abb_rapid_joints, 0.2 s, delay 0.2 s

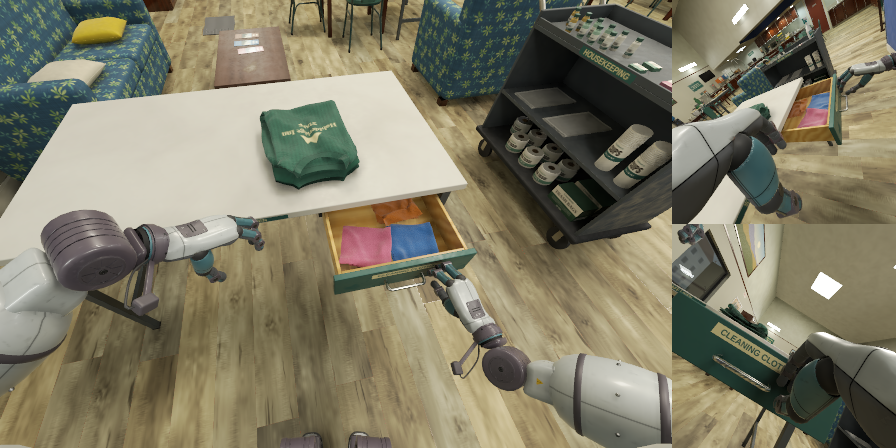R joints 23 68 -62 113 -91 -51 139, 494 -282 716, 73 23 -65, 62 18 76, 15, tips 21 40 153, 30 76 154, 6 75 154. L joints 12 60 -5 142 55 -58 4, 459 211 911, 10 -10 -99, -73 67 -15, 78, tips 21 -9 153, 30 -107 154, 6 -107 154. Torso joints 474. Base. Head 0 55. Camera 190 0 1425, 57 0 -82, 0 -100 0
T_ROB_R: MoveAbsJ [22.8,67.6,-62.2,112.6,-90.6,-50.7,138.7], vmax, fine, tool0;
T_ROB_R: g_MoveTo 15.3;
T_ROB_R: Set_thumb [21.3,39.9,153.1];
T_ROB_R: Set_index [30.2,76.2,154.2];
T_ROB_R: Set_middle [5.6,74.9,154.3];
T_ROB_L: MoveAbsJ [12.0,59.6,-4.9,142.3,55.0,-57.8,4.5], vmax, fine, tool0;
T_ROB_L: g_MoveTo 77.7;
T_ROB_L: Set_thumb [21.2,-8.7,153.4];
T_ROB_L: Set_index [29.8,-106.8,154.5];
T_ROB_L: Set_middle [6.1,-106.8,154.5];
Set_torso [474.1];
Set_base [0.0,0.0,0.0];
Set_head [0.0,55.0];

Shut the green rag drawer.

T_ROB_R: MoveAbsJ [27.7,64.9,-62.0,110.1,-87.4,-46.4,137.4], vmax, fine, tool0;
T_ROB_R: g_MoveTo 19.3;
T_ROB_R: Set_thumb [21.2,40.0,153.1];
T_ROB_R: Set_middle [5.6,83.4,156.5];
T_ROB_L: MoveAbsJ [12.1,59.6,-4.9,142.2,55.1,-57.7,4.4], vmax, fine, tool0;
T_ROB_L: g_MoveTo 77.6;
T_ROB_L: Set_thumb [21.4,-9.1,153.3];
T_ROB_L: Set_index [29.8,-106.9,154.4];
T_ROB_L: Set_middle [6.1,-106.1,154.5];
Set_base [-0.1,-0.1,0.0];
Set_head [0.0,54.9];
